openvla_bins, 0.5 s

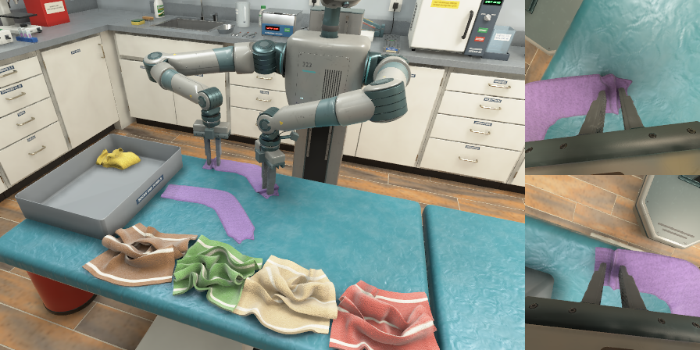R -190 -52 1336, -3 83 56, 99 9 -9, 26. L 19 46 1201, -3 83 56, 45 51 -73, 26. Base. Camera 724, 3 -83 -56

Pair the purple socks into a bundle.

128 128 128 128 128 128 28 128 128 128 129 128 127 18 128 128 128
